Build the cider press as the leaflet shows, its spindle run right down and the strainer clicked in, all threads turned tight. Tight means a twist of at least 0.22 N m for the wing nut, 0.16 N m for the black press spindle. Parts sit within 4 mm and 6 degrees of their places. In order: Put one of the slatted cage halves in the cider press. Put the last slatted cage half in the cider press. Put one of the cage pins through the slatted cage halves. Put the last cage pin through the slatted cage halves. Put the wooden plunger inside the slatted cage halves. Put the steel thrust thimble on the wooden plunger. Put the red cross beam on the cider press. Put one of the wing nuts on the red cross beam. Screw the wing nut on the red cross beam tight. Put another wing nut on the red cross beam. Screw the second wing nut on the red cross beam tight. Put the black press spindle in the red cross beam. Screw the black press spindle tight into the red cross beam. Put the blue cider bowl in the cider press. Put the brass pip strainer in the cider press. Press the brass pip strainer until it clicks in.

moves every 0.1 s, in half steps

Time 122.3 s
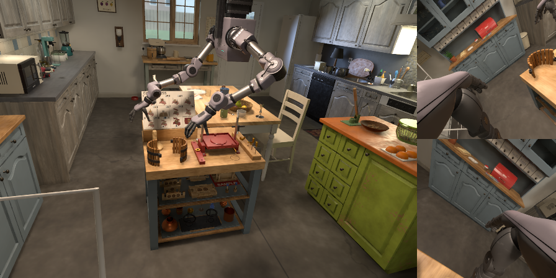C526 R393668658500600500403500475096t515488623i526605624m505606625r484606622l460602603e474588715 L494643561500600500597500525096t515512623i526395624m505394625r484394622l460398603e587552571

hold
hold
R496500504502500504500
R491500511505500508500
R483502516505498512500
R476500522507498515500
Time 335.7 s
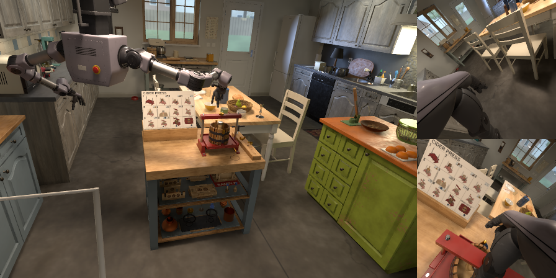C526 R523637681497599488476511596072t515488623i526605625m505544574r489540566l473538559e487580597 L255676728500600500473500404096t515512623i526395624m505394625r484394622l460398603e216585643

B495484513
B492477518
B490470523
B489464528
B488459533
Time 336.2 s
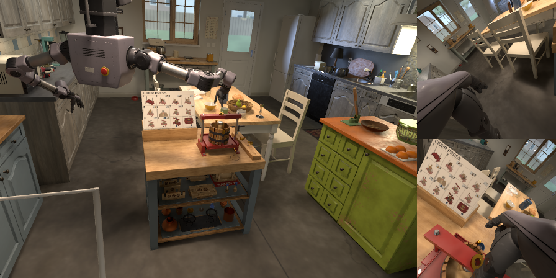C526 R531637686498599488468511594072t515488623i526605625m505544574r489540566l473538559e500580599 L259676711500600500481500402096t515512623i526395624m505394625r484394622l460398603e226585626

B486453538
B484449541
B483443546
B482441548
B481435552
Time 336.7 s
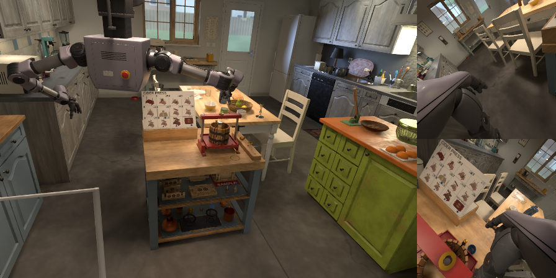C526 R543637700500599488453511588072t515488623i526605625m505544574r489540566l473538559e526580609 L271676680500600500498500400096t515512623i526395624m505394625r484394622l460398603e251585592

B481433553
B480431555
B480431555
B480430556
B480427558
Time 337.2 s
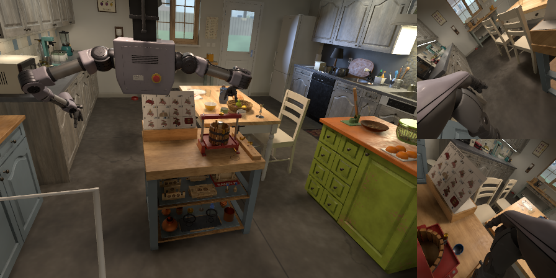C526 R555638719502599488436511576072t515488623i526605625m505544574r489540566l473538559e557580626 L293676645500600500518500402096t515512623i526395624m505394625r484394622l460398603e291585554

B479428558
B479429557
B480431555
B481434552
B482437550
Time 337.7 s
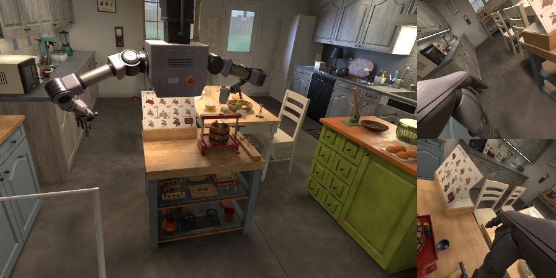C526 R564637741505599489422511562072t515488623i526605625m505544574r489540566l473538559e584580650 L322676615500600500538500407096t515512623i526395624m505394625r484394622l460398603e339585526

B483440548
B484446543
B485451540
B486455537
R500500500 B488461532
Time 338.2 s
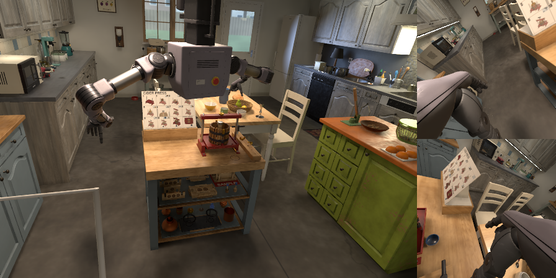C526 R567637758507599489414511549072t515488623i526605625m505544574r489540566l473538559e602580673 L348676596500600500551500414096t515512623i526395624m505394625r484394622l460398603e379585510

B490467526
B491473521
B493480516
B495486512
B498493506
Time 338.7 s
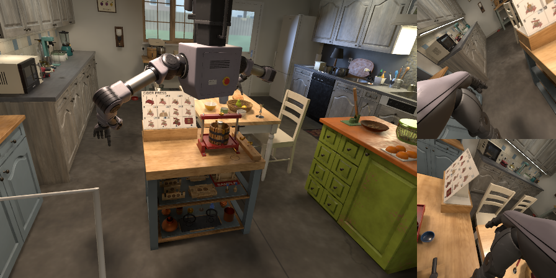C526 R568637765507599490411511544072t515488623i526605625m505544574r489540566l473538559e609580684 L359676590500600500557500418096t515512623i526395624m505394625r484394622l460398603e399585506

B498498503
B494498505
B487496510
B480492516
B473490522
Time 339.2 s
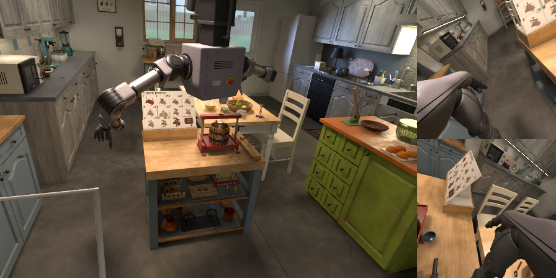C526 R566637764508599490409511540072t515488623i526605625m505544574r489540566l473538559e610580684 L364676581500600500560500420096t515512623i526395624m505394625r484394622l460398603e406585500

B467487527
B462485531
B456482536
B451480541
B447479544
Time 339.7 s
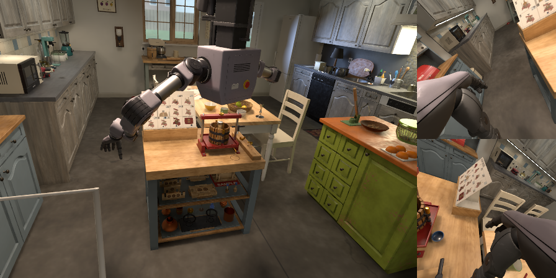C526 R564637757509599491405511528072t515488623i526605625m505544574r489540566l473538559e617580684 L387676550500600500570500428096t515512623i526395624m505394625r484394622l460398603e437585476

B442477548
B440475550
B437474552
B434473555
B434472555
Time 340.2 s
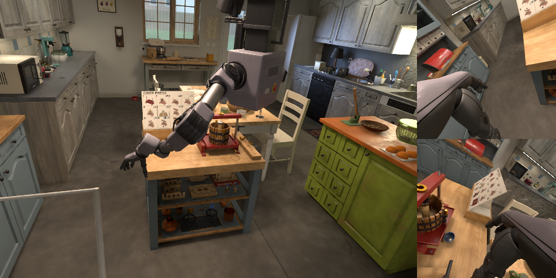C526 R562638747510599493401511509072t515488623i526605625m505544574r489540566l473538559e628580686 L428676509500600500582500443096t515512623i526395624m505394625r484394622l460398603e490585448

B433471556
B432471557
B432472557
B433472557
B434472556
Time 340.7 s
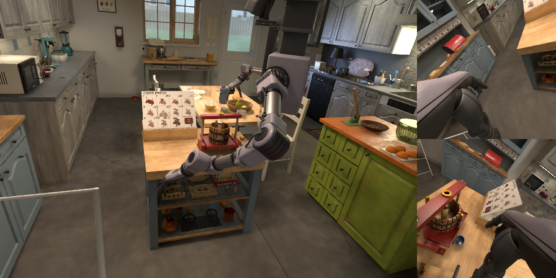C526 R562637736512599495401511489072t515488623i526605625m505544574r489540566l473538559e639580690 L480676476500600500592500461096t515512623i526395624m505394625r484394622l460398603e554585428

B436473554
B438475551
B443477547
B445478546
B450480542
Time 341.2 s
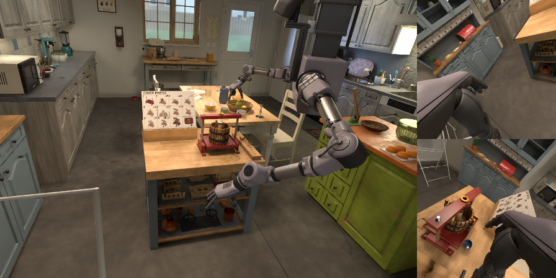C526 R564637727512599498405511471072t515488623i526605625m505544574r489540566l473538559e648580696 L530676457500600500598500478096t515512623i526395624m505394625r484394622l460398603e612585423

B455482538
B461484532
B467487527
B472490523
B478492519
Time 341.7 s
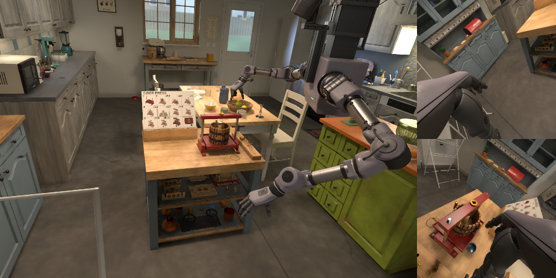C526 R565637722512599499409511461072t515488623i526605625m505544574r489540566l473538559e653580700 L561676450500600500599500489096t515512623i526395624m505394625r484394622l460398603e649585425

B485494513
B492497506
hold
hold
hold
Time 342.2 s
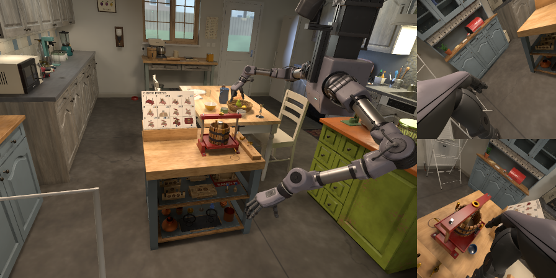C526 R566637721512599499409511460072t515488623i526605625m505544574r489540566l473538559e654580701 L566676449500600500600500491096t515512623i526395624m505394625r484394622l460398603e657585426

hold
hold
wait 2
R502510500t500508501i500497501
R506522497t500511501i499493501
R512548495498502500500t500513501i499491501
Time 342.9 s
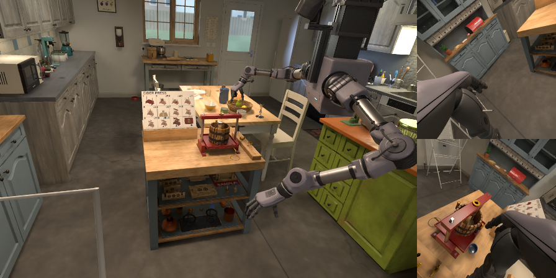C526 R566640721512599499409511460062t515495624i525601626m505544574r489540566l473538559e655580701 L566676449500600500600500491096t515512623i526395624m505394625r484394622l460398603e657585426

R518570494498504500500i499490500
R523588492498504502500t500506500i499491500
R527596489498506502500t500506500i500496500
R529602489498508504500t501526498i498479499m500500498r500500498l500500499
R531602489499508506500t500501500i500498500m500499500r500499500l500499500
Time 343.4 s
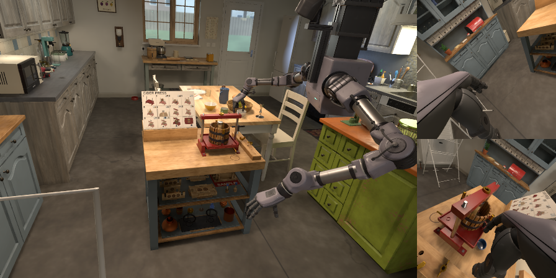C526 R572662719510599496407508464038t515512624i524585626m505544574r489540566l473538559e659590697 L566676449500600500600500491096t515512623i526395624m505394625r484394622l460398603e657585426

R533600489499510506500t500501500i500496500r500499500
R535602487501512508500t500490500i501506500m500500501r500500501l500500501
R535600485503512510500t500494500i500503500
R537596487503512510500
R533588487503514510500
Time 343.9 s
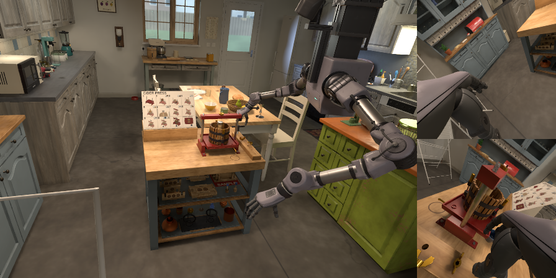C526 R581689715503600496404501473042t515507624i524586626m505543574r489540566l473538560e665604690 L566676449500600500600500491096t515512623i526395624m505394625r484394622l460398603e657585426

R529578487505514508500
R523558490505510506500
R516538495502506504500
R508520497502504504500
R506512497
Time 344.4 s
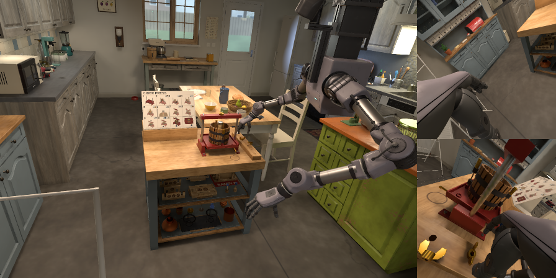C526 R586703713497600499402497482043t515507624i524586626m505544574r489540566l473538560e668611684 L566676449500600500600500491096t515512623i526395624m505394625r484394622l460398603e657585426

hold
R500502500
hold
R500500500500502500500
hold
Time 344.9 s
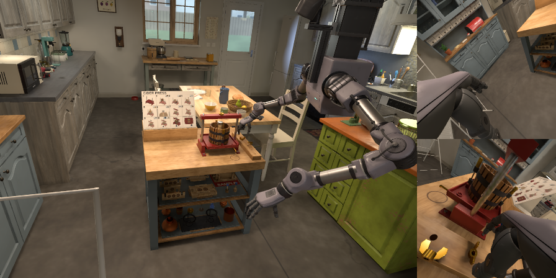C526 R586703713497600499402497482043t515507624i524586626m505544574r489540566l473538560e669612683 L566676449500600500600500491096t515512623i526395624m505394625r484394622l460398603e657585426

hold
hold
R500504500
R500510502
R500522504
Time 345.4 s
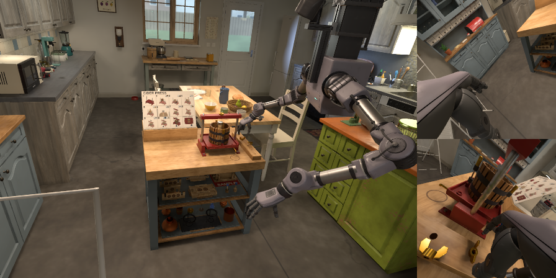C526 R587705713497600499402497483043t515507624i524586626m505544574r489540566l473538560e668612683 L566676449500600500600500491096t515512623i526395624m505394625r484394622l460398603e657585426

R500530504
R498532502
R498530500
R498524500
R500516500
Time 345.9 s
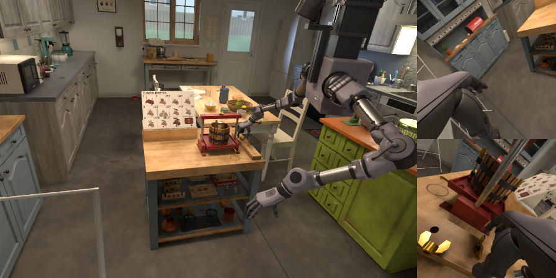C526 R586712714497600499402496483043t515507624i524586626m505544574r489540566l473538560e662618679 L566676449500600500600500491096t515512623i526395624m505394625r484394622l460398603e657585426

hold
hold
R500500500
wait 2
Rt500504500i500498500
R500502500t500505500i500497500
Ri500496500
Rt500503500i500497500
Rt500503500i500496500
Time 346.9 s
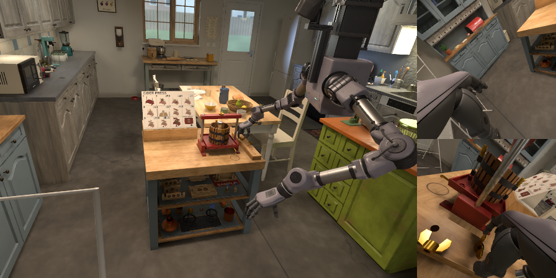C526 R586713714497600499402497483036t515511624i524582626m505544574r489540566l473538560e662618678 L566676449500600500600500491096t515512623i526395624m505394625r484394622l460398603e657585426

Ri500496500
Rt500502500i500495500
Rt500503500i500494500
Rt500499500i500499500
Rt500504500i500496499m500500499r500500499l500500499
Rt500509499i499492498m500500497r500500497l500500497
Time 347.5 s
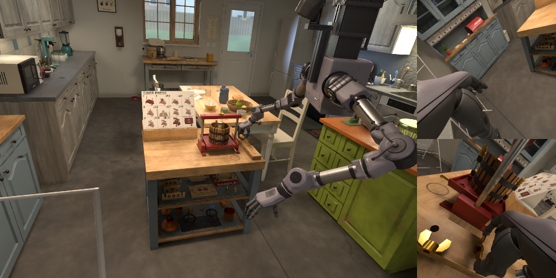C526 R586713714497600499402497483033t515513625i523578626m505544574r489540566l473538560e662618678 L566676449500600500600500491096t515512623i526395624m505394625r484394622l460398603e657585426

Rt500511499i499490498
R500498500t501511499i499490499m500500497r500500497l500500497
R500496500t502511499i499490499m500500497r500500497
R500490500m500500497r500500497l500500498
R500480502m500500497r500500497l500500498
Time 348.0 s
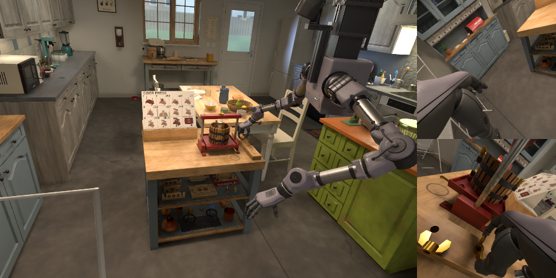C526 R586712714497600499402497483031t514514624i523577626m505544569r489540561l473538555e662618679 L566676449500600500600500491096t515512623i526395624m505394625r484394622l460398603e657585426

R500474502
R500472502m500500497r500501497l500501498
R500478500
R500484500m500500497r500501498l500501498
R500492498
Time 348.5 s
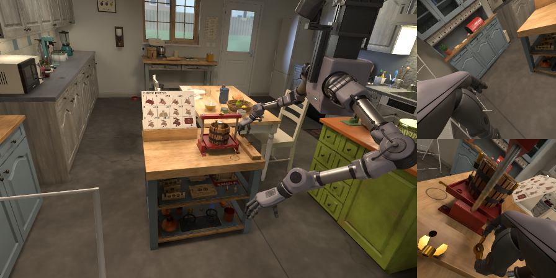C526 R587706714497600499402497483031t514514624i523577626m505544565r488541557l473539552e667614682 L566676449500600500600500491096t515512623i526395624m505394625r484394622l460398603e657585426

Rm500501498r500501499l500501499
R500498500
hold
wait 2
R492492499498500498500t503516498i499485497r500501500
R484482497t503518497i499483496l500501499
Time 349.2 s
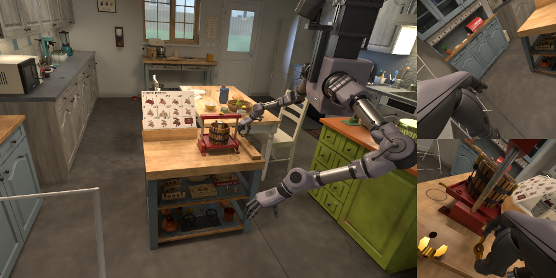C526 R586705714497600499402497483031t515515624i523577626m505545563r488542556l472540551e667613682 L566676449500600500600500491096t515512623i526395624m505394625r484394622l460398603e657585426

R465464495496496498500t503519497i499481496
R449450491494492497500
R433434488494492497500
R424424485494492497500
R424422485494494497500
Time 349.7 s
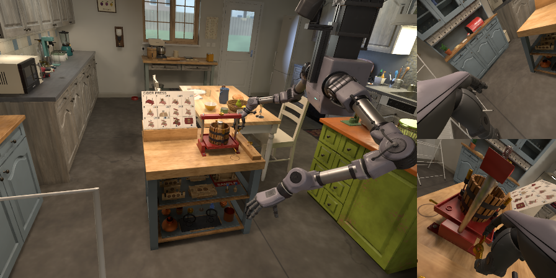C526 R572691711500600494403499477031t515515624i523576626m505545563r488543556l472540551e660612685 L566676449500600500600500491096t515512623i526395624m505394625r484394622l460398603e657585426

R422422485494496497500
R422424483494498499500
R418424479494500499500
R420432477496502500500
R415436474496502502500
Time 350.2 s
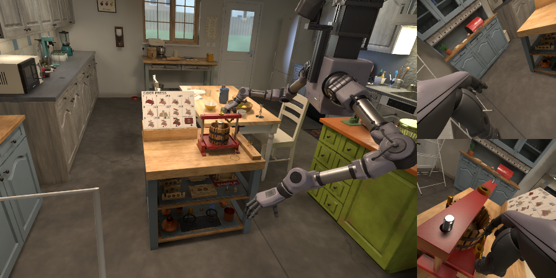C526 R551671706502599489403499476030t515515624i523576626m505545563r488543556l472540551e645613683 L566676449500600500600500491096t515512623i526395624m505394625r484394622l460398603e657585426

R413440470
R411442468
R410442464502498502500
R412442460504494504500
R418444457506490503500
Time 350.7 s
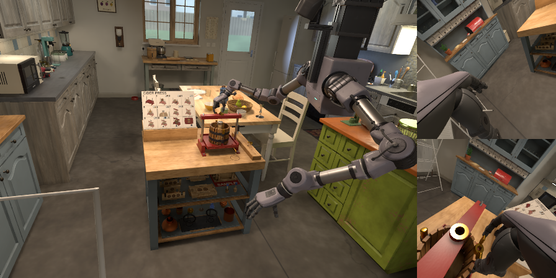C526 R528656697500599489403497475031t515515624i523576626m505545563r488543556l472540551e622614674 L566676449500600500600500491096t515512623i526395624m505394625r484394622l460398603e657585426

R417442451509486505500
R421444445508484503500
R426448439508482503500
R436462438508482501500
R446476441508482501500
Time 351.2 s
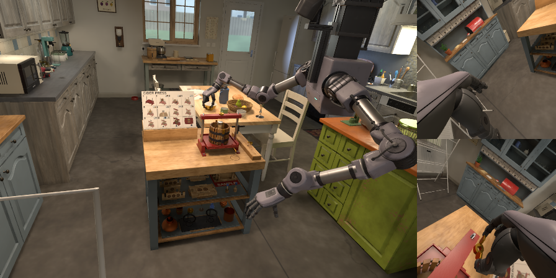C526 R508642683498600496408497460031t515515624i523576626m505545563r488543556l472540551e600609661 L566676449500600500600500491096t515512623i526395624m505394625r484394622l460398603e657585426

R462494453506486499500
R475506468502492500500
R489514485500496500500
R495512494
R500508500
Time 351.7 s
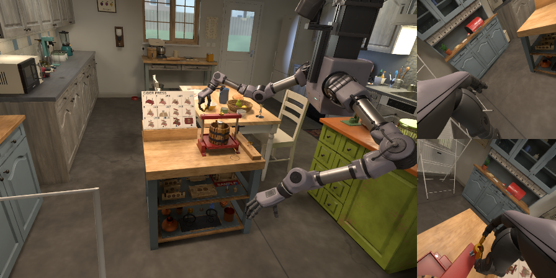C526 R502643675499600498412498453031t515515624i523576626m505545563r488543556l472540551e594606654 L566676449500600500600500491096t515512623i526395624m505394625r484394622l460398603e657585426

hold
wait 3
R500500500
R500502500
R500504500502500498500
R500506498504500496500
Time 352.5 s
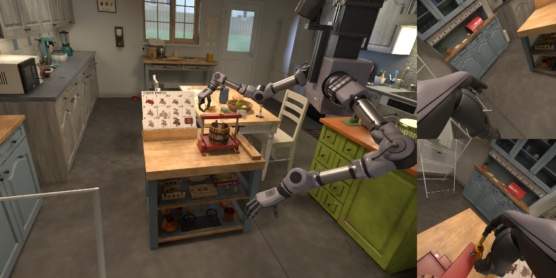C526 R502644676499600499411499454031t515515624i523576626m505545563r488543556l472540551e594606654 L566676449500600500600500491096t515512623i526395624m505394625r484394622l460398603e657585426

R500506498
R500506500502500498500
R500504500502500498500
hold
R500500500
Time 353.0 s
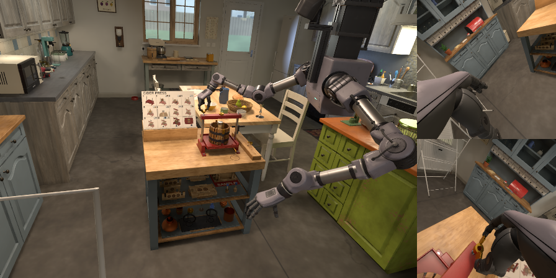C526 R502645675502600500411502454031t515515624i523576626m505545563r488543556l472540551e593605653 L566676449500600500600500491096t515512623i526395624m505394625r484394622l460398603e657585426

hold
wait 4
R500500500500500502500
R500500500500500504500
R500500500498500504500
R500498500498500504500
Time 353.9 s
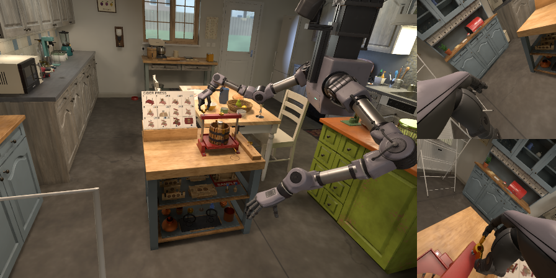C526 R502645675499600500411500454031t515515624i523576626m505545563r488543556l472540551e594607654 L566676449500600500600500491096t515512623i526395624m505394625r484394622l460398603e657585426

hold
R500500500
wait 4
R500500500
R500502500
R500504500
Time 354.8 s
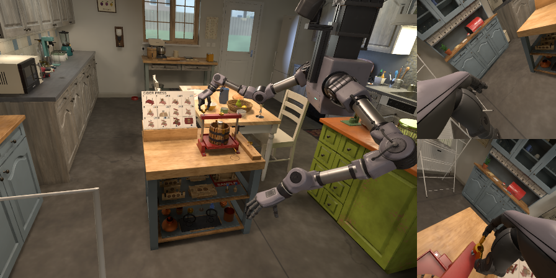C526 R502646675498600500411498454031t515515624i523576626m505545563r488543556l472540551e594607654 L566676449500600500600500491096t515512623i526395624m505394625r484394622l460398603e657585426

R500506500
R500508500
R500508500
hold
hold
hold
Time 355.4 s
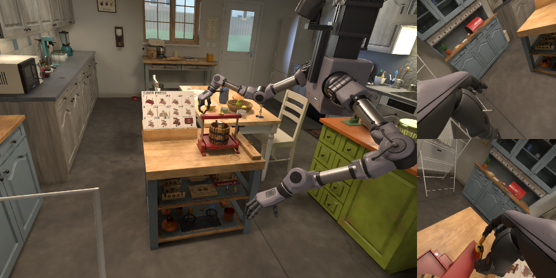C526 R502647675498600500411498454031t515515624i523576626m505545563r488543556l472540551e594607654 L566676449500600500600500491096t515512623i526395624m505394625r484394622l460398603e657585426

R500502500
R500504500
R500506500500502500500
R500506500500506500500
R500506500500516500500
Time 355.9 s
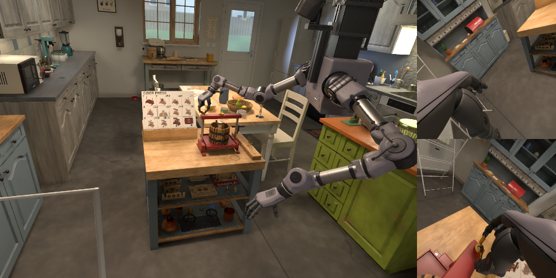C526 R502648675498600500410499456031t515515624i523576626m505545563r488543556l472540551e595608653 L566676449500600500600500491096t515512623i526395624m505394625r484394622l460398603e657585426

R500504500500526500500
R502504500500536500500
R502502502500542500500
R502502500500538500500
R500502500500530500500
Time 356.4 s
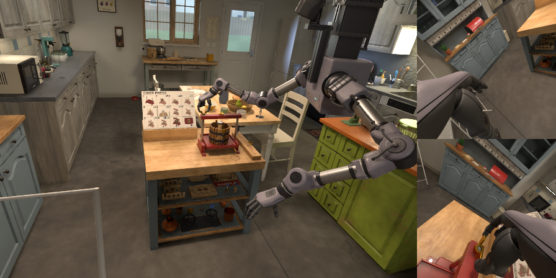C526 R502649676498600500401498487031t514515624i523576626m505545563r488543556l472540551e599615650 L566676449500600500600500491096t515512623i526395624m505394625r484394622l460398603e657585426

R500502500500520500500
R500502500500512500500
hold
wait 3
Rt504519497i498482497
hold
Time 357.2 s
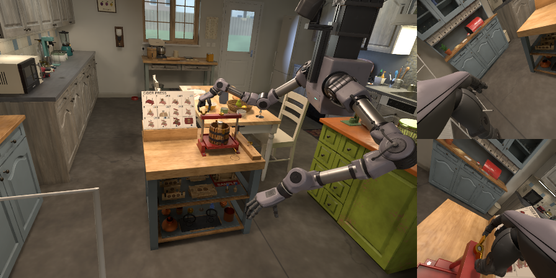C526 R502649676498600500400498495031t514515624i523576626m505545563r488543556l472540551e600617648 L566676449500600500600500491096t515512623i526395624m505394625r484394622l460398603e657585426

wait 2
R500500500t503514498i499487497
Rt501505500i499495500
Rt500499500i500501500
hold
Ri500501500
Rt500499500
Rt500497500i500503500
Rt501493500i501507500m500499503r500499503l500499502
Rt501495500m500499507r500499505l501498505
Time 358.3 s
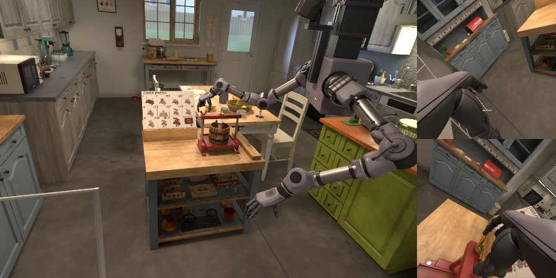C526 R502649676498600500400498495040t515508625i524583626m505544565r488542558l472540552e600616648 L566676449500600500600500491096t515512623i526395624m505394625r484394622l460398603e657585426

Rt500498500m500498507r500499505l501498506
R500498500t500503500i500499500m500500508r500498507l500498507
R500492500t500509500i499492499m500500504r500498504l500499503
R502484500500498500500t500501500i500500499m500501503r500499503l500500502
R508474499500492500500i500502500
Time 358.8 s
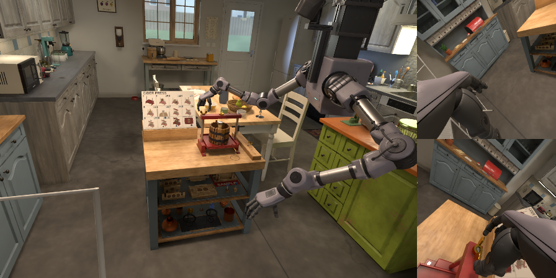C526 R502647675498600500400498494036t515511625i524582625m505543574r489540565l473538559e600616649 L566676449500600500600500491096t515512623i526395624m505394625r484394622l460398603e657585426

R518474498500484500500t500497500r500500501l500500501
R530488495500474500500
R532510495498470500500
R526528496498474500500
R512532499498484500500
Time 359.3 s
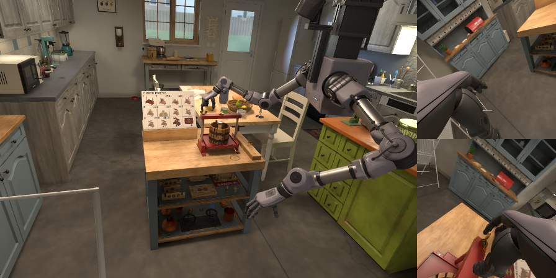C526 R509647675498600500404498472039t515510625i524584626m505544574r489540566l473537560e605618654 L566676449500600500600500491096t515512623i526395624m505394625r484394622l460398603e657585426

R498524502
R487512509
R480504520
R481502530
R494500541
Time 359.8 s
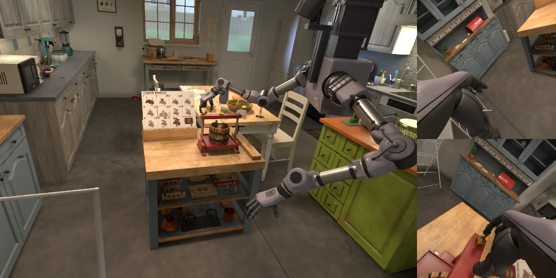C526 R505650679498600498404498471039t515510625i524584626m505544574r489540566l473537560e601614655 L566676449500600500600500491096t515512623i526395624m505394625r484394622l460398603e657585426

R510498547
R532500539
R544500520i500497500
R548502498
R542502478i500495499
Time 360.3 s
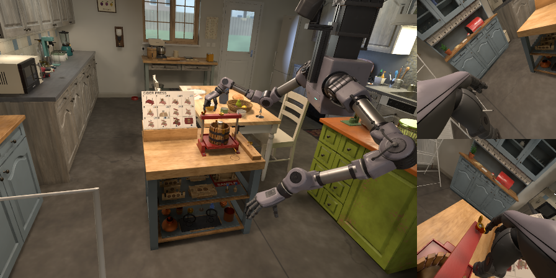C526 R514650684498600499404498472041t515509625i524586626m505544574r489540566l473537560e609616661 L566676449500600500600500491096t515512623i526395624m505394625r484394622l460398603e657585426

R529502461
R508502453
R484502453i500498500
R466502463
R454502482i500502501
